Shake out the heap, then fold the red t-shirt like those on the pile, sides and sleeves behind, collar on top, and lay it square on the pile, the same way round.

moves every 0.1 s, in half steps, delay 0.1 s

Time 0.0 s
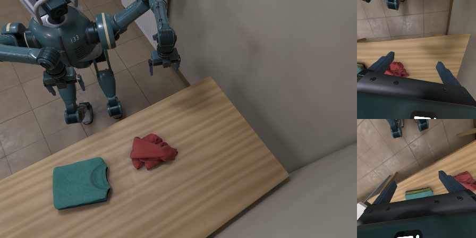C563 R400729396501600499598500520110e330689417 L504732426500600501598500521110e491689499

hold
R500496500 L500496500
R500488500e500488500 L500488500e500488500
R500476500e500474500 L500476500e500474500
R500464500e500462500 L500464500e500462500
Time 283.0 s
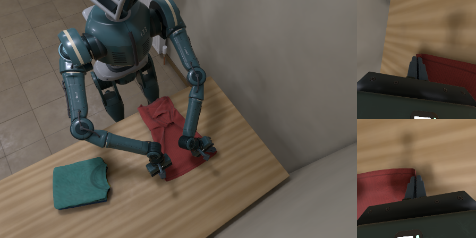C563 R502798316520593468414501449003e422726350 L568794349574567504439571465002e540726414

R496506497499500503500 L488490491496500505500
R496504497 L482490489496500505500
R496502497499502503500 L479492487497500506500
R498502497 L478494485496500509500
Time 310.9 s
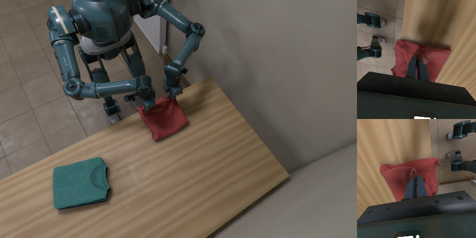C563 R482773397503600494450506586005e407731400 L514773416504600495550494414006e545728485

R491518517479500487500 L492518514480500488500
R493520516482500489500 L492518514482500489500
R492520514485500490500 L492520514482500489500
R490522515483500491500 L492522514483500491500
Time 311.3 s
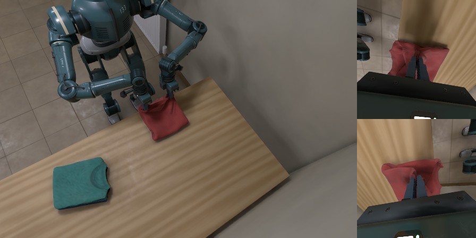C563 R480776400512597481451523584005e401734399 L512776419511597481549478416006e548731491

R492522514483500491500 L492524514485500490500
R492522514485500490500 L493524513485500490500
R492524514485500490500 L492522514483500491500
R492524514483500491500 L492522514483500491500
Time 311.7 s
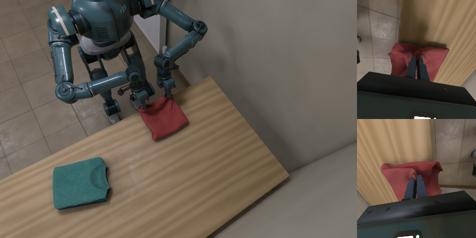C563 R478782403519593468454538580005e397738400 L510782422519593467547462420006e550734496

R493522513483500491500e489530509 L493522513485500490500
R493520513485500490500e487548517 L493524513485500490500e497526515
R493520513485500490500e485556522 L493522513485500490500e496532518
R493520513486500492500e487550521 L493522513488500491500e494538517
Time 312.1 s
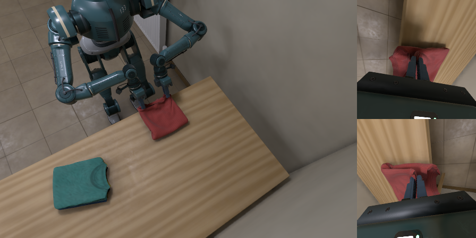C563 R476786406526586457457550575005e394744402 L508786425525587457544450426006e550739500

R494518510490500494500e489540518 L494518510489500492500e491540517
R497514506493500495500e492528514 L495514507492500493500e493532516
R498508505493500495500e494518510 L498508505494500497500e495520512
R497504504e496510505 L498504501496500497500e497510506
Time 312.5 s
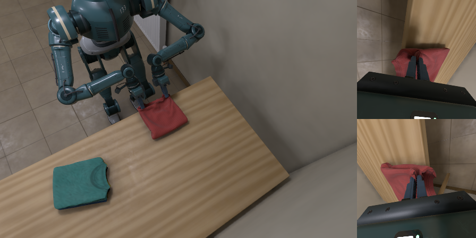C563 R475790408529582450459558571005e391753406 L507790427529582450541442430006e549747503

hold
hold
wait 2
L498500501
R499500503 L499500503
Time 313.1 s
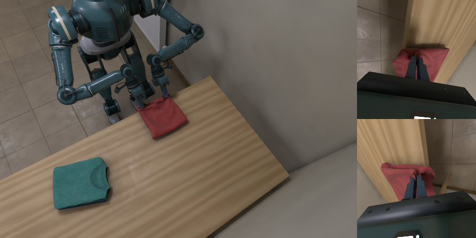C563 R475790408530581449459559570005e391755406 L507790427530581449541441430006e548748504

R497500504 L498500505500502500500
R497502506499498503500 L497502506
R495502507 L495502507
R495502507 L495502507502502499500
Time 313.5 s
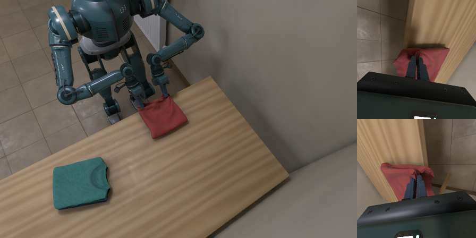C563 R475790409529581449458559569005e391755406 L507790428530581449540441430006e548748505

R495502507 L495502507
R495502507500498500500 L495502507
hold
R497500504 L497500504
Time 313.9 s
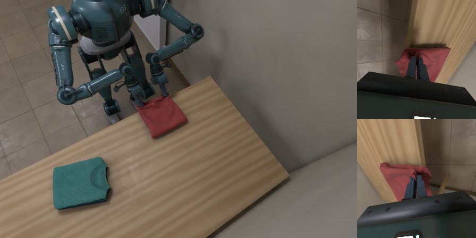C563 R474791411530581449458559569005e390755407 L506791429529581449539441429006e548748505

L499500503
hold
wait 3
R500500500500500500521 L500500500500500500520
hold
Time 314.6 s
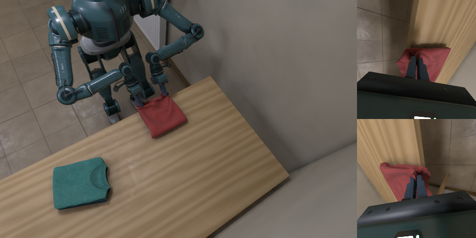C563 R473791411530581449458559569005e390755407 L506791430529581449539441429006e548749505

hold
hold
hold
hold
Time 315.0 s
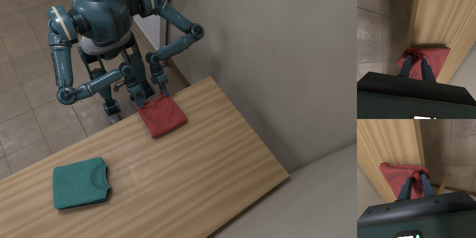C563 R473791411530581449458559569026e390755407 L506791430529581449539441429026e548749505

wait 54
R499500503500500500504 L499498503500500500504
R497498506 L497498506502502499500
R494494510499498503500 L494496510
R490492515500496504500 L492492514503504498500
R489488518501494506500 L489488518504506500500
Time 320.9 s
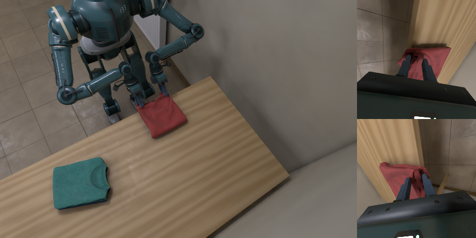C563 R473790412529581449457558569030e390755407 L505790431529581450538442428030e548748505

R487484519501494506500 L488484520506506499500
R485482518503494505500 L491482521506506499500
R481480515504494507500 L494480522509506500500
R480478514502494508500 L497478523509506500500
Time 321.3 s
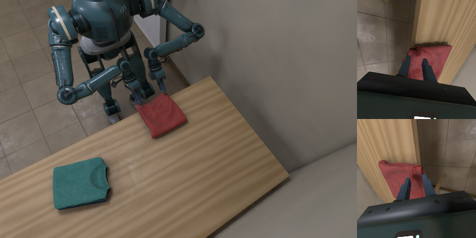C563 R470787416528583452451556567030e391754406 L503787436528583452535444425030e549747505

R481478511502494508500 L498478522509506500500
R482480508504492507500 L502478520507508501500
R482480505504490507500 L503478517507508501500
R482478501502492508500 L504480516508508498500
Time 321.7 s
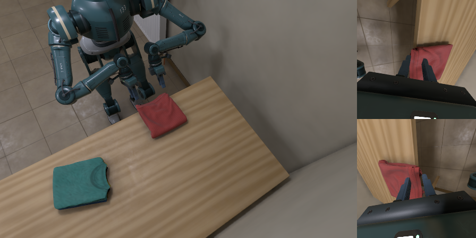C563 R466782419526586455445551566030e390752405 L503782440526586455531449420030e551744506

R478478498502492508500 L507480517508510498500
R479480496502492508500 L508480514506510499500
R482482496501492506500 L508482514506508499500
R485486497503494505500 L508486509506506499500
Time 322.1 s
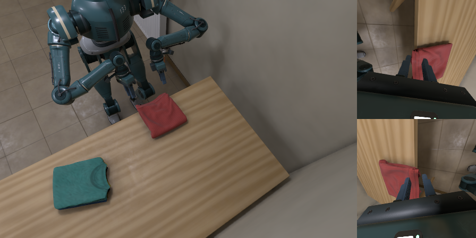C563 R462778419524588459438547563030e387749403 L504778444524588458524453415030e553741508

R488490495502496503500 L506488506504504500500
R494494497 L505492504
R497498499501498502500
hold
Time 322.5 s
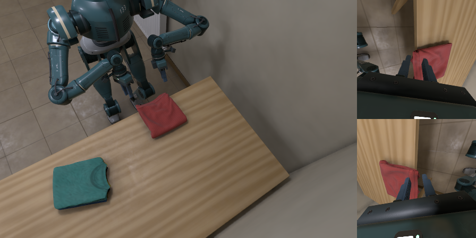C563 R459775418523589461435544561030e385747402 L505775445523589460521456413030e554739509

hold
hold
B497498500
B486493500
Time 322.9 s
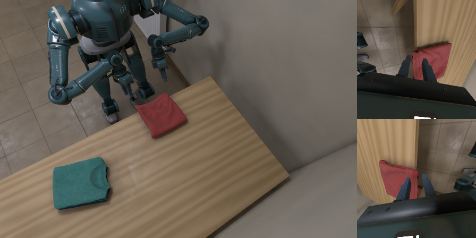C563 R459775418523589461434543561030e385747402 L505775445523589460521456413030e554738510

B471487500
B459482499
B454480499
B457481500
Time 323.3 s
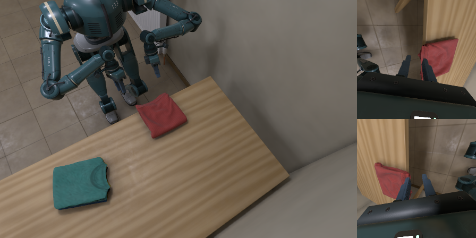C563 R447775427523589461434543561030e376747409 L493775454523589460521456413030e545739516

B468485500
B483492500
hold
hold
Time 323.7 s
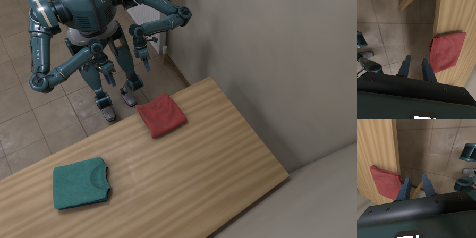C563 R436775435523589461434544561030e362747418 L482775462523589460521456413030e532739525

L502502499
hold
hold
hold
R499500498503498496540 L503500501497502504540
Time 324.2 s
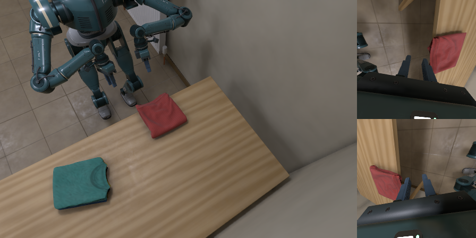C563 R437775434523589461434544561030e363747418 L483775461523589460521456413030e532739525

R498500497504498491540 L504500500494502506540
R499500494506496485540 L509500500490504510540
R500500491505494481533 L512500500486506515537
R500502491508494477500 L513502499483508519500
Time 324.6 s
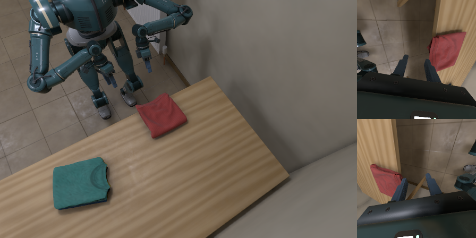C563 R436775433529589464436546561051e358748418 L484775461518588456522453414048e533738530

R499502489510492474500 L517502497481508522500
R498502488511492471500 L517502497481508522500
R499502487511492471500 L518500499480508521500
R500502488511492471500 L517502497480508521500
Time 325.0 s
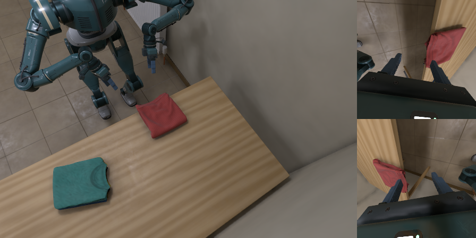C563 R436776431547583471442554561075e342748421 L487776461502583445525446420076e536736548

R502500487509492472500 L517502497481508522500
R502500487509492472500 L517502497481508522500
R502502487511492471500e442482523 L519500496480510521500
R502502487511492471500 L519502496478510522500
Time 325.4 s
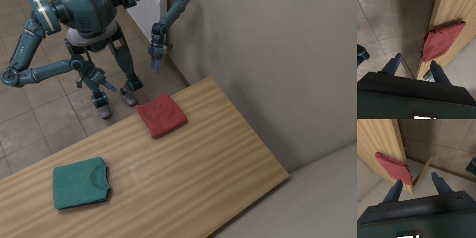C563 R436776428565573480450561562075e327747427 L491776460485573434529439426076e535731563

R505500488509492472500 L516502496479508523500
R505500488509492472500 L516500496481508522500
R505500488508490473500 L518500495480510518500
R504502486501490477500 L520500495478510510500
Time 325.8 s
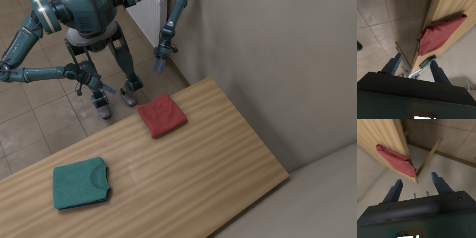C563 R437776425580559490459566563075e318744431 L494777459469559426535434433076e534727570

R507502487494488481500 L519502496479512503500
R507502487490488483500 L520504495480514497500
R508502486489486481500 L521504493478514498500
R507504484489486481500 L520504491478514498500
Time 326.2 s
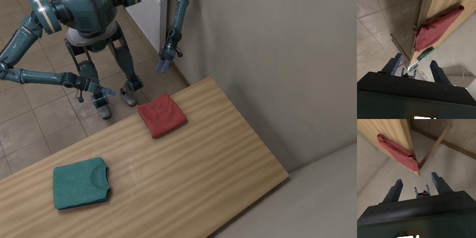C563 R438777423589546496465574557075e316742432 L499777458460546421533426441076e533727572

R505504484488490484500 L517502493480512497500
R504504486490492487500 L513500495483510498500
R506504490491492489500 L511502496484510500500
R507504492491490484500 L510504494481510499500
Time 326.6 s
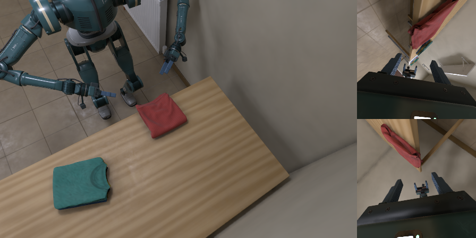C563 R439778420594535501469582549075e316741431 L503778457454535419528418449076e532733573

R505506493489486481500 L510506494478514498500e485550497
R505506493485492481500 L509506495479508496500e484546500
R506506494483504487500e502530520 L507510496483496491500e485528506
R510510497484516495500 L502510495486486487500e488516511
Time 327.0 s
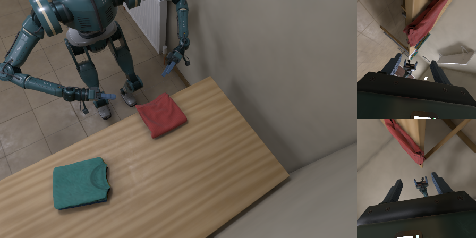C563 R440779418597525506475588541075e317755439 L505779456448524418524412458076e529742572

R516514500484522500500 L500512491489478485500e486516515
R522512506484524500500 L499514489494476485500
R523508508484522500500 L496512489495476487500
R519510505485522502500 L494512490493478488500
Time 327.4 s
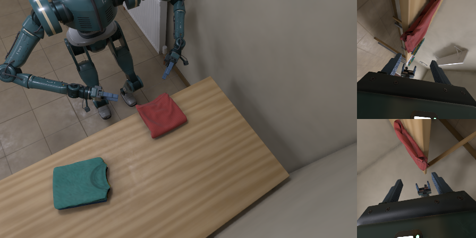C563 R444781418597521489483594531075e319752435 L505781454462521410519406470076e526746575

R522514506485524502500 L492512491492478486500
R526516509485526502500 L492514491494474485500
R526516510486528503500 L492516491498472488500
R524516510490528506500 L492516491499472489500
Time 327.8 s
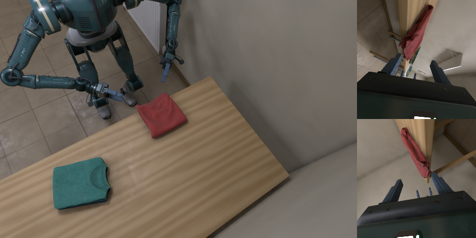C563 R449784419594519470488597523075e328749428 L504784452481519404513403478076e520754577

R522516511494528506500 L492516491502472492500
R522518511497530506500 L490518490503472494500
R522520511497530506500 L488520491503470494500
R522518511497530506500 L486520492504470495500
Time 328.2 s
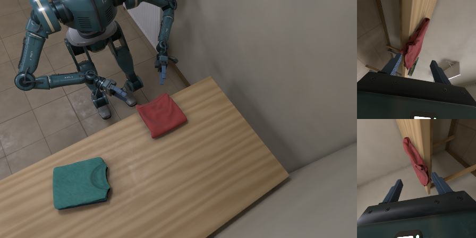C563 R454787421586519452489597519075e339758428 L503787450500520402511403480076e514763576

R523518512498530508500 L485520490506470494500
R523518512498530508500e573544523 L485520490506470494500
R524520514497530506500e574542529 L483520491504470495500
R522520515497530506500e571540536 L482520492504472495500
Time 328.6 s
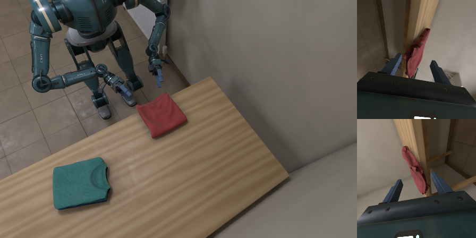C563 R459791424572523434488597520075e353768432 L500791448523523405511403480076e503775572

R520518514497528506500e565534537 L483518491503474494500
R517516513498522505500 L484518493504478495500
R513510511497516504500 L488514495503484496500
R508506507499512503500 L492508498501488497500
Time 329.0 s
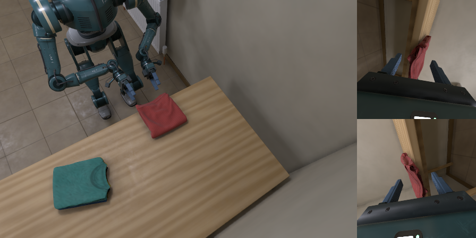C563 R464795427554524419488597521075e367775439 L496795446544524414512403479076e490784566

R505504504 L495504498
R503502501500502500500
R500500500
hold
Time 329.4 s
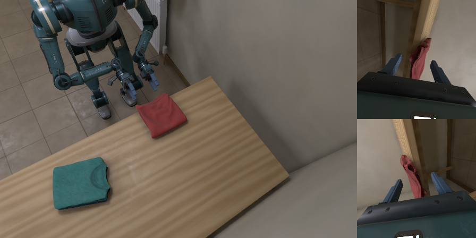C563 R465796428549524416488597521075e371777442 L495796445549524416512403479076e485786565

hold
hold
R501500497 L502500499
hold
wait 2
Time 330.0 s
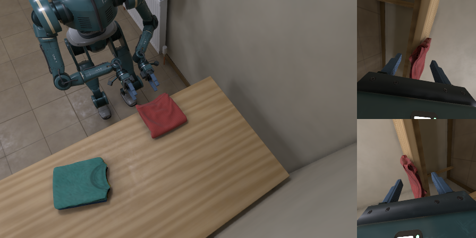C563 R465796428549524416488597521075e371777442 L495796445549524416512403479076e485786565

R503500496497500499500 L503500496
R504500491496500497500 L502500492496500497500
R506500485495500496500 L504500486494500497500e500502488
R508500482493500495500 L506502483493500495500
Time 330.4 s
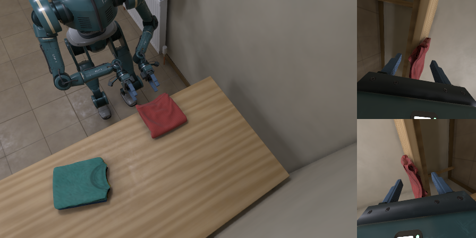C563 R466796426549522416489598519075e371776442 L495796444549522416511402481076e485787564

R511500478490498494500 L509500479492500493500
R513498474490498494500 L510500476490500494500
R513498474490500494500 L511498475490500494500
R513498474490500494500 L511500475490500494500
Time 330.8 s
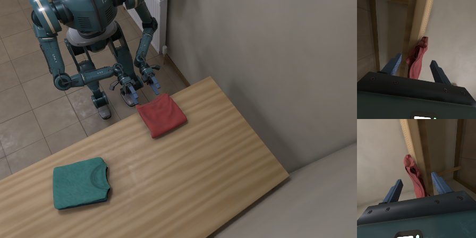C563 R468796421550514415493599512075e372776441 L497796439550514415507401488076e484788561

R514500476493500495500 L511500475493500495500
R514500476494500497500 L511500475496500497500
R516500475495500496500 L511500475496500497500
R513498474496500497500 L512502477496500497500
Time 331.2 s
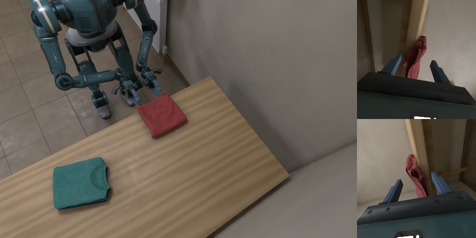C563 R471796417551508414496600507075e374775441 L499796434550509414504400492076e484789556

R512498477496500497500 L513500479495500498500
R512498480496500497500e512492493 L512500480496500497500
R508500486 L508498486
R507500492 L506500490497500499500
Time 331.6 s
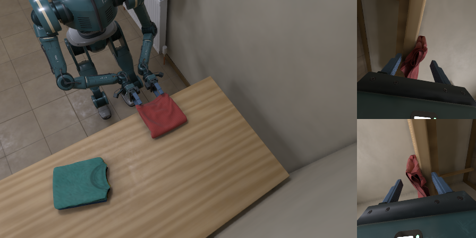C563 R474796411551504414498600504075e376774440 L502796429551505414502400496076e484789551

L503500496
hold
hold
hold
R500500500497500499492 L500500500500500500492
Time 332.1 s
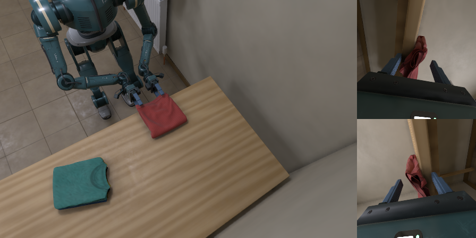C563 R474796410551504414498600504075e377773439 L502796428550504414502400497076e484789550

hold
R500502500500500500500
hold
R500500500500500500491 L500502500500500500492
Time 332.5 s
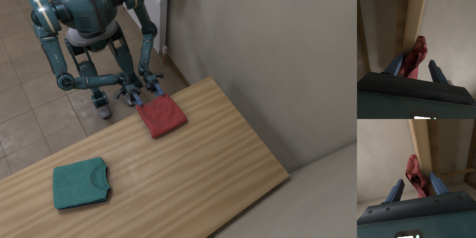C563 R474796410551503414498600503067e377773439 L502796428551504414502400497068e484789550

R500500500
hold
hold
R500500500500500500492 L500500500500500500491
